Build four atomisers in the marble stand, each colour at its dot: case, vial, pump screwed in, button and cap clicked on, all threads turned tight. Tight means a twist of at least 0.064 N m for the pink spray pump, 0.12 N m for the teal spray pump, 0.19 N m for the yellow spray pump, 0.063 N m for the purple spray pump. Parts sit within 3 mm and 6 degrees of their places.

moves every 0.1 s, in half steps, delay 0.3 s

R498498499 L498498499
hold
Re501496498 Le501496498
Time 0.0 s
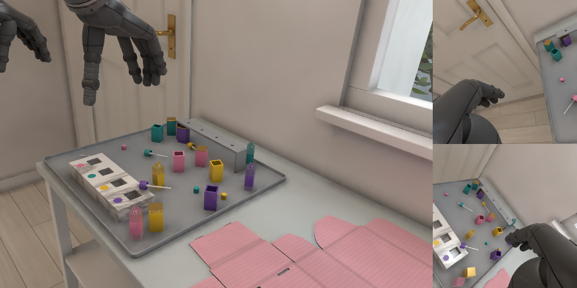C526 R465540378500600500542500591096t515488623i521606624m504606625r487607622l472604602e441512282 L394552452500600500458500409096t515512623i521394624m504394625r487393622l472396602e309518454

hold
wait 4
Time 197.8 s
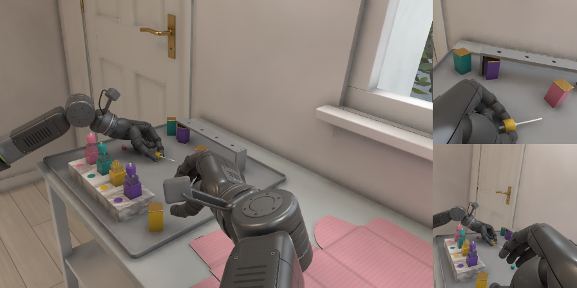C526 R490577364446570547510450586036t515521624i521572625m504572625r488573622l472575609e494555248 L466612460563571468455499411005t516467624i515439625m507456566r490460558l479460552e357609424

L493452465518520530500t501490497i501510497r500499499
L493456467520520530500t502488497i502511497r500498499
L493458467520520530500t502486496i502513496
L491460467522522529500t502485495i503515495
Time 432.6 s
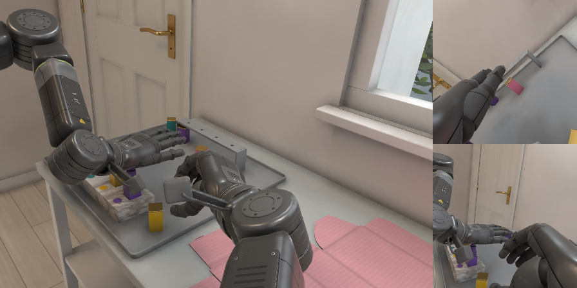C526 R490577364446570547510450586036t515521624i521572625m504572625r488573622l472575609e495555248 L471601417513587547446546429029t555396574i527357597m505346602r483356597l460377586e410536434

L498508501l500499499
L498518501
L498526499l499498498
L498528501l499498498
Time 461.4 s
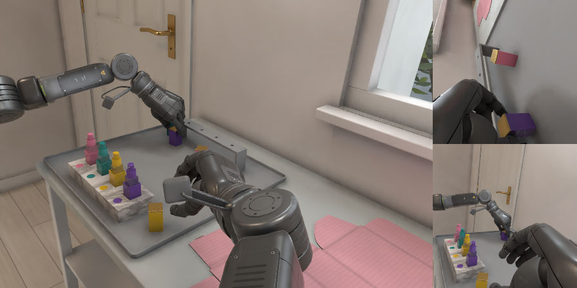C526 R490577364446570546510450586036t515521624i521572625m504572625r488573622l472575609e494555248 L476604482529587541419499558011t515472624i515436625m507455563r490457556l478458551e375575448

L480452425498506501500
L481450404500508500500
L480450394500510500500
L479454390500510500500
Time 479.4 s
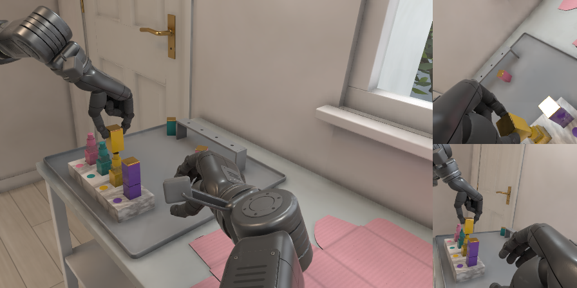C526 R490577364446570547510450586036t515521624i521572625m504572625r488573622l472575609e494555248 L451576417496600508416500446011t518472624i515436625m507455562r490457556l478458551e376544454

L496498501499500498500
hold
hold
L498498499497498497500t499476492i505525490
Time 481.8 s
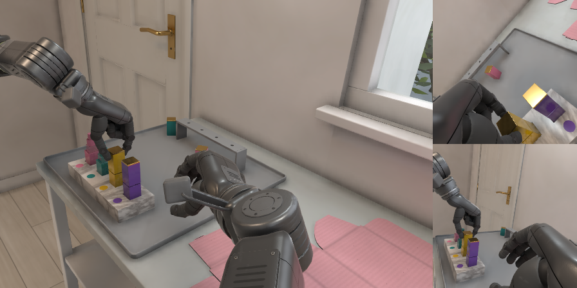C526 R490577364446570547510450586036t515521624i521572625m504572625r488573622l472575609e494555248 L451589417498600506414502448011t521471624i515436626m507455562r490457556l478458551e373551455

Lt499488497i501513496
Lt501500500i496502499
Lt501500500i496499500
Lt501501500i498498500
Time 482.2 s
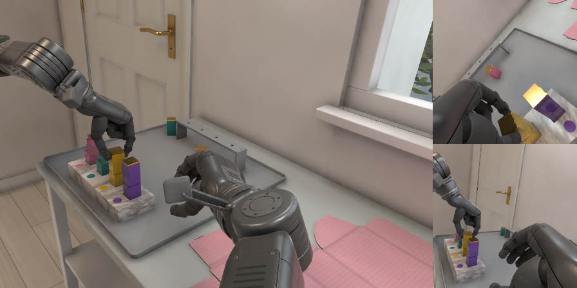C526 R490577364446570546510450586036t515521624i521572625m504572625r488573622l472575609e494555248 L451589417498600506415502448011t520472624i521436626m507455562r490457556l478458551e373551455

Lt500501500
Lt500502499i499498499
Lt498506499i500494499m500501504r500500503l500501503
Lt496504500i500495500m500501506r500501503
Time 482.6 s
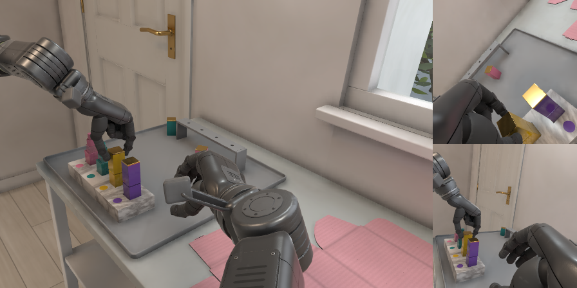C526 R490577364446570547510450586036t515521624i521572625m504572625r488573622l472575609e494555248 L451589417498600506414502448014t521474625i516434626m507455562r490457556l478458551e373551455

Lm500500506r500502507l501502506
Lt497500500m499500506r500501504l500501504
L501486504500502500500t498500500i500499500m499500506l500500503
L506466509500504500500m500501504r500500502l500500502
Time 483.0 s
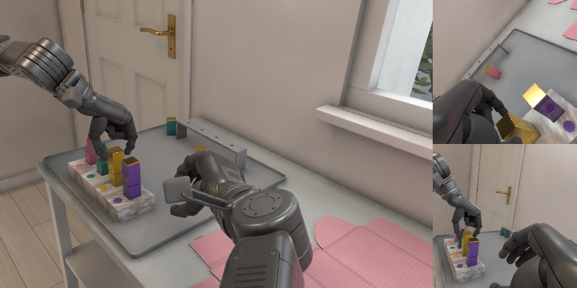C526 R490577364446570547510450586036t515521624i521572625m504572625r488573622l472575609e494555248 L451589417498600506414502448021t518479624i515428625m507456567r490458559l478459553e373551455

L526458526500512500500m500500502
L554470548498526499500r500500502
L576488569496536499500m500499501r500500502l501500501
L584502575496542499500e504504499
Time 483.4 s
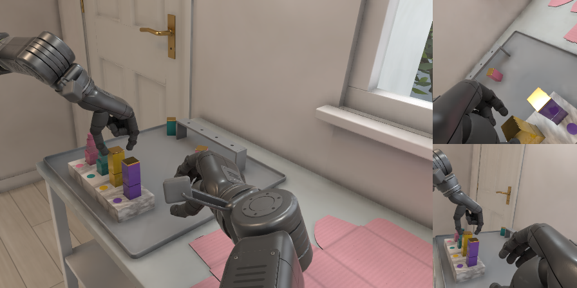C526 R490577364446570547510450586036t515521624i521572625m504572625r488573622l472575609e494555248 L452585418498600506414501450022t515479624i515427626m506457573r490459563l478460558e373550455

L581508574498544499500e515504496
L579510570497544497500r500501501l500500501e527508491
L578514568497542497500e540512487
L578518568498544499500
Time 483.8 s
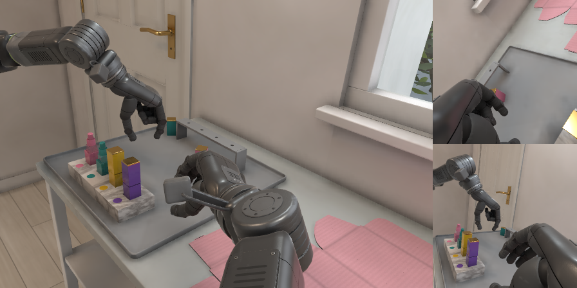C526 R490577365446570546510450586036t515521624i521572625m504572625r488573622l472575609e494555248 L467583430499600504404500471022t515479624i515427626m506456574r490459565l479460559e373549455

L578524568498542499500
L576524567498540499500
L568528561498534499500
L551530544498526499500
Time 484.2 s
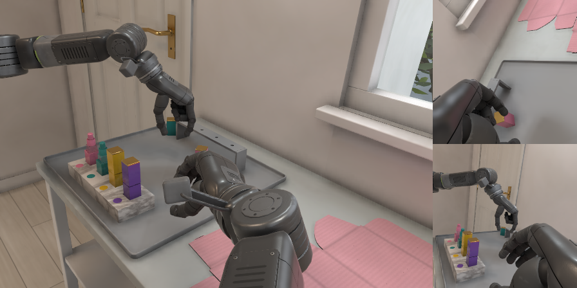C526 R490577364446570546510450586036t515521624i521572625m504572625r488573622l472575609e494555248 L482586443500600502400500500022t515479624i515427626m506456574r490460566l479461560e380550453

L532526527500518500500
L511514511
hold
L496498501
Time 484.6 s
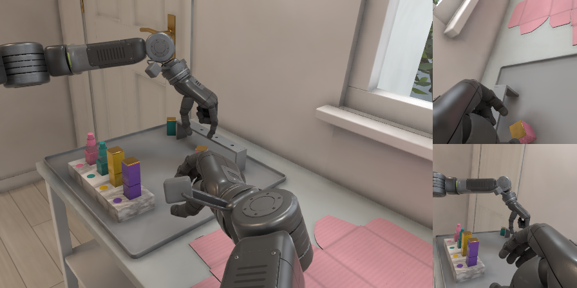C526 R490577364446570546510450586036t515521624i521572625m504572625r488573622l472575609e494555248 L494591453500600499402500519022t515479624i515427626m506456574r490460566l479461560e395553445

hold
L498500501
L498516501
L498536499
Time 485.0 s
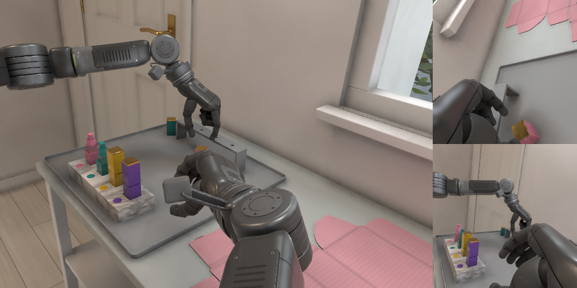C526 R490577364446570547510450586036t515521624i521572625m504572625r488573622l472575609e494555247 L496593455500600500403500523022t515479624i515427626m506456574r490460566l479461560e399553443

L496546499
L498542499
L498530501
L498524499
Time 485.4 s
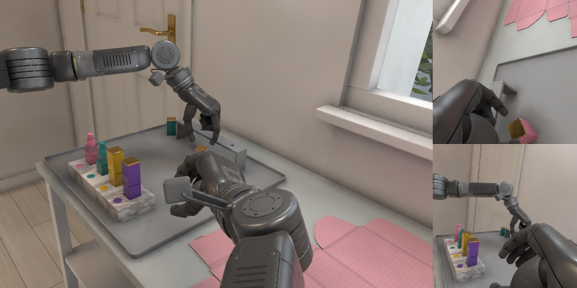C526 R490577364446570547510450586036t515521624i521572625m504572625r488573622l472575609e494555248 L496597455500600500403500523022t515479624i515427626m506456574r490460566l479461560e399555443

L496512501
hold
hold
L498498499t500498500i500503500
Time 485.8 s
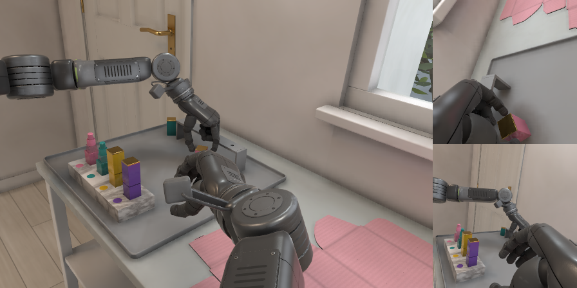C526 R490577364446570547510450586036t515521624i521572625m504572625r488573622l472575609e494555248 L496604455500600500403500523022t515479624i515427626m506456574r490460566l479461560e399558442

Lt500496500i500506500
Lt500496500i500506500
Lt500496500i500506499
Lt499497500i500506499
Lt499497500i500505500
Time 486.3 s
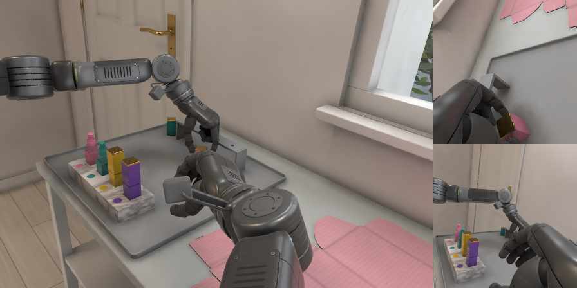C526 R490577364446570547510450586036t515521624i521572625m504572625r488573622l472575609e494555248 L496605455500600500403500523019t515477624i515429626m506456574r490460566l479461560e398559442

Lt500497499i500503499
Lt502487496i502512496m500500498r500499498l500500498
Lt503478493i504520492m500500497r500500497
Lt503476492i504523491m500500497r500500497l501500497
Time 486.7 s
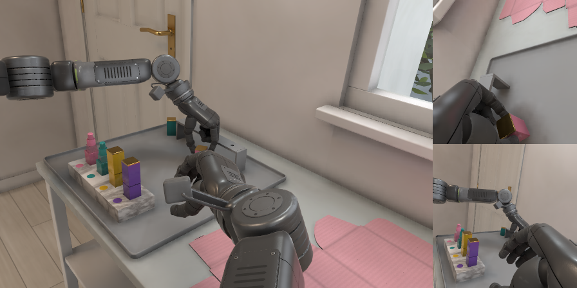C526 R490577364446570547510450586036t515521624i521572625m504572625r488573622l472575609e494555248 L496605455500600500403500523014t515474624i515435626m506456574r490460566l479461560e398559442

Lt502476492m500500497r500500497
Lm500500497r500500497l501499498
Lm500500497r500500497l501500498
Lm500500497r500500497l500500498
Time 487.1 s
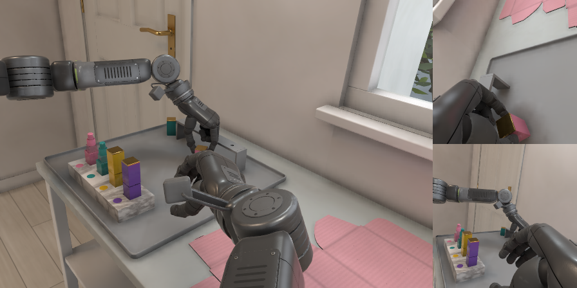C526 R490577364446570547510450586036t515521624i521572625m504572625r488573622l472575609e494555248 L496605455500600500403500523011t515472624i516436625m506456572r490460563l479460558e398559442

hold
Lm500500497r500499497l500500498
L494488500
L487468499499502498500m500500497l500499498
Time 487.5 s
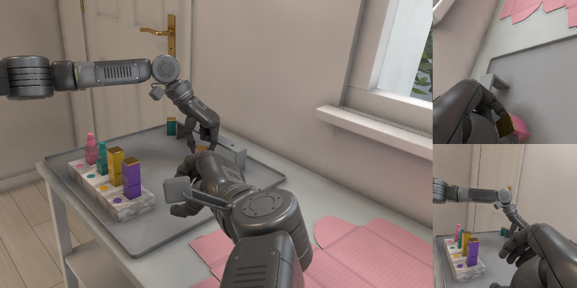C526 R490577364446570547510450586036t515521624i521572625m504572625r488573622l472575609e494555248 L496605455500600500403500523011t515472624i515436625m507456567r490460560l479460554e398559442

L469450494499508498500e473478522
L441440487500516500500m500499498r499499499l500499499e445478535
L414440479500524500500e425484545
L398444475498528501500e414492543
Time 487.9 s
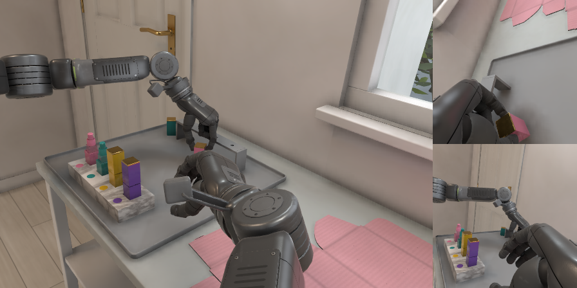C526 R490577364446570547510450586036t515521624i521572625m504572625r488573622l472575609e494555248 L495602455500600500403500524011t515472624i515436625m507456564r490459557l478460552e397558443

L394448474498530501500r500498499l500499499
L394450474498532501500
L391454473498532501500
L391456473499534502500
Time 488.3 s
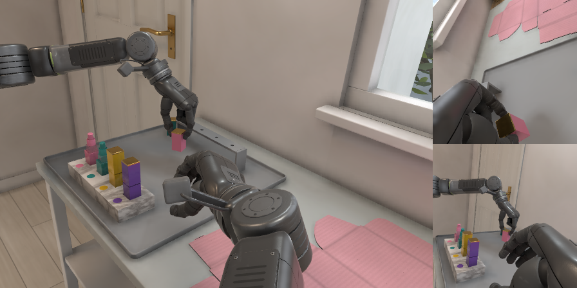C526 R490577364446570546510450586036t515521624i521572625m504572625r488573622l472575609e494555248 L479591451501600500408501538012t515472624i515436625m507455563r490458556l478459552e384555451

L390458473499534502500
L390458473498532501500e424488512
L392462475498530501500e422488508
L396466476498528501500e427488505
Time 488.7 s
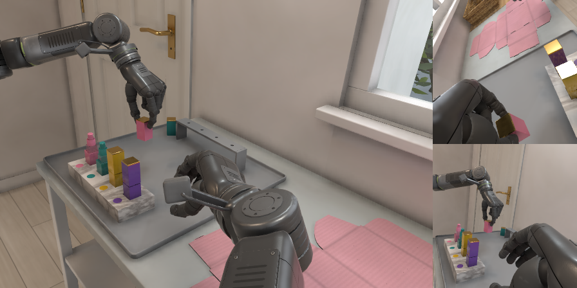C526 R490577364446570547510450586036t515521624i521572625m504572625r488573622l472575609e494555248 L459582446500600500418500557012t515472624i515436625m507455563r490457556l478458551e368554456

L409478476499524502500
L429492482499518502500
L453500488
L476502494498506501500
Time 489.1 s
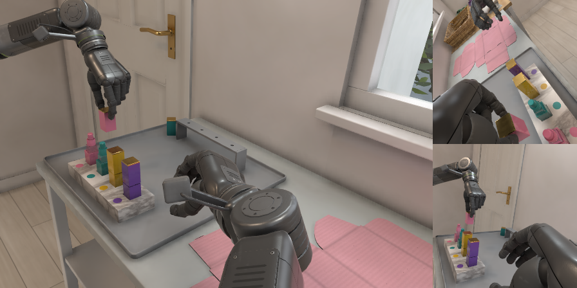C526 R490577364446570546510450586036t515521624i521572625m504572625r488573622l472575609e494555248 L439576441501600500430500571012t515472624i515436625m507455563r490457556l478458551e353552458

L491500498500502500500
L498498501
hold
hold
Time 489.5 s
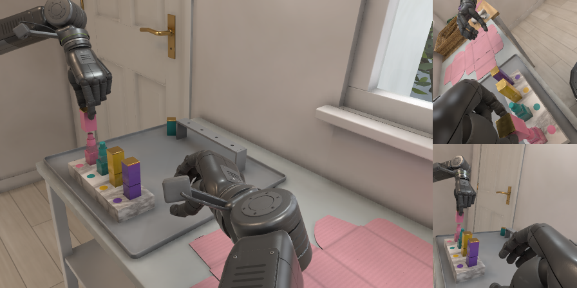C526 R490577365446570546510450586036t515521624i521572625m504572625r488573622l472575609e494555248 L431576439500600500435500576012t515472624i515436625m507455563r490457556l478458551e345552457

hold
L499502498
L501508496502498499500
L501510496
L499510498
L498508501
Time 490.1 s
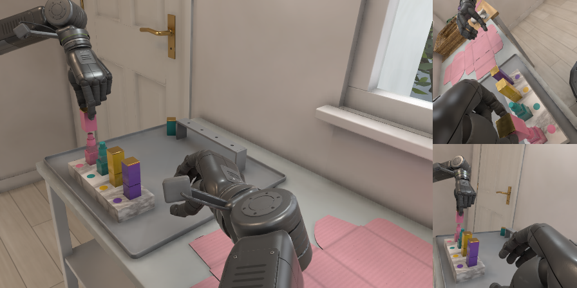C526 R490577365446570546510450586036t515521624i521572625m504572625r488573622l472575609e494555248 L431576439500600500435500576012t515472624i515436625m507455563r490457556l478458551e345552457

L498510499
L498516499
L498524499
L498528501
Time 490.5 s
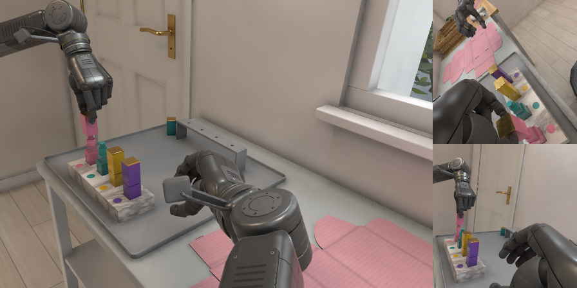C526 R490577365446570546510450586036t515521624i521572625m504572625r488573622l472575609e494555248 L431578439500600501434499575012t515472624i515436625m507455563r490457556l478458551e345553457

L498530501
L498530499
L498528499
L498520499
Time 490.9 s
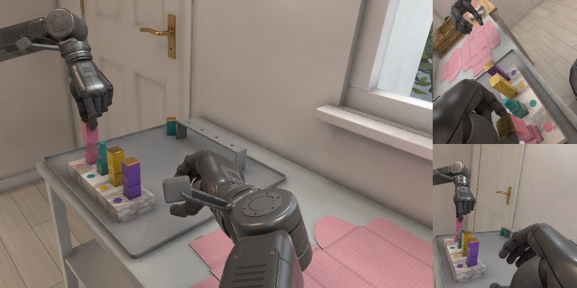C526 R490577365446570546510450586036t515521624i521572625m504572625r488573622l472575609e494555248 L431583439500600501434499575012t515472624i515436625m507455563r490457556l478458551e344555457

L500512500
L500504500
hold
hold
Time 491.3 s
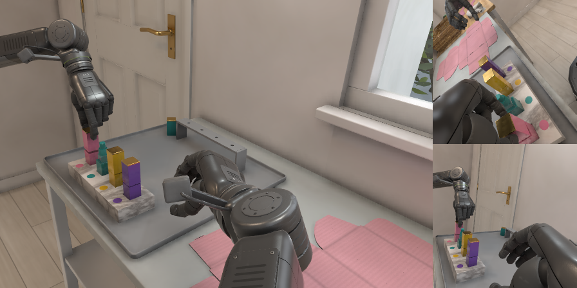C526 R490577365446570546510450586036t515521624i521572625m504572625r488573622l472575609e494555248 L431588439500600501434499575012t515472624i515436625m507455563r490457556l478458551e343557456

L498498499
hold
Lt502488497i502512497
Lt501500500i500501500
Lt500501500i500499500
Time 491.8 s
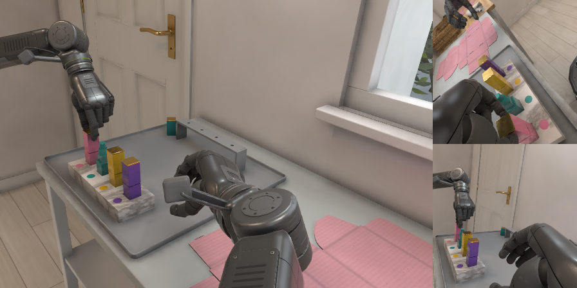C526 R490577365446570546510450586036t515521624i521572625m504572625r488573622l472575609e494555248 L431589439500600501434499575012t515472624i515436625m507455563r490457556l478458551e343557456

Lt499501500i500499500
Lt499501500i500498500
Lt500502500i500498500
Lt500504500i500497500
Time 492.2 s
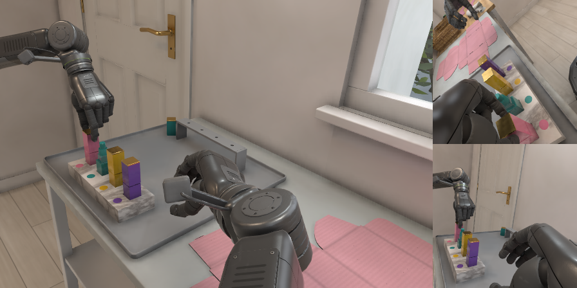C526 R490577365446570546510450586036t515521624i521572625m504572625r488573622l472575609e494555248 L431589439500600501434499575014t516474624i515435625m507455563r490457556l478458551e343557456

Lt500503500m500500501r500501501l500500501
Li500497500m500501505r500502504l500502503
Lm500502507l501503504
L500488500500498500500t500501500i500497500m500502508r500501506l501501503
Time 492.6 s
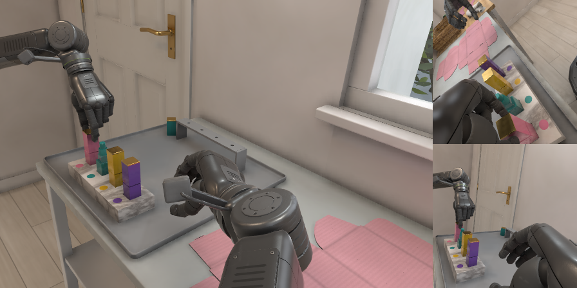C526 R490577365446570546510450586036t515521624i521572625m504572625r488573622l472575609e494555248 L431589439500600501434499575018t515476624i515432625m507455563r490457556l478458551e343557456

L501468504500494500500m500500506l501500502
L508460514498484501500r500500504l500500502
L514470529499472502500m500499502
L520486538497462503500r500500502l500500502e502486501
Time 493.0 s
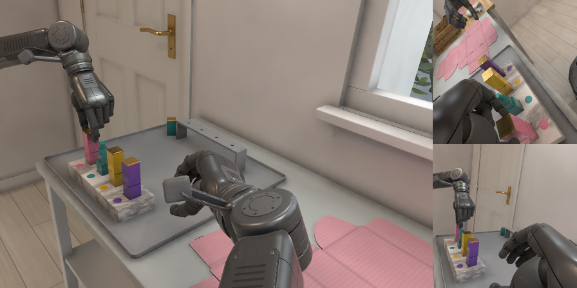C526 R490577365446570546510450586036t515521624i521572625m504572625r488573622l472575609e494555248 L431589439500600501434499575020t515478624i515429625m507457570r490459560l478460555e343557456

L523492541497458503500
L521496542496458501500r500501501l501500502
L521498540496458501500r500501501
L518498539498458501500
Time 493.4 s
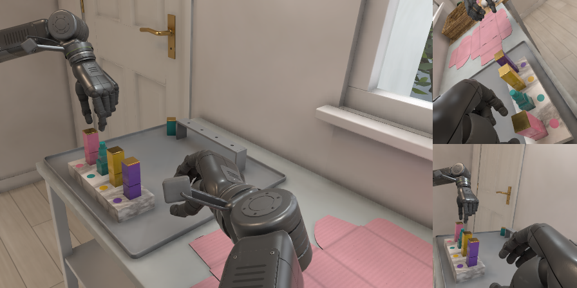C526 R490577364446570546510450586036t515521624i521572625m504572625r488573622l472575609e494555248 L434583443498600499423499564022t515479624i515427625m507456574r490459564l478460557e344555457

L520498536498458501500l500501501
L520500536496458501500
L518502537496458501500
L517502535496458501500
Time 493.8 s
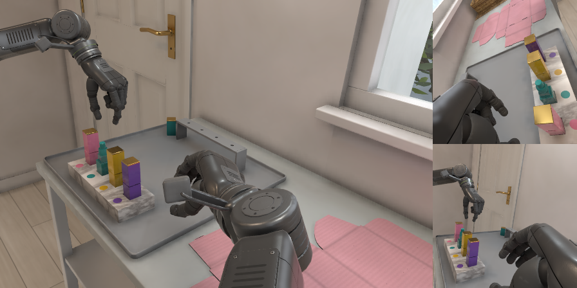C526 R490577365446570546510450586036t515521624i521572625m504572625r488573622l472575609e494555248 L438583451498600496408500540022t515479624i515427625m507456574r490460566l479460559e344554457

L517500533498460501500
L517500533498460499500
L517500535496458499500e507490502
L517502533496458499500
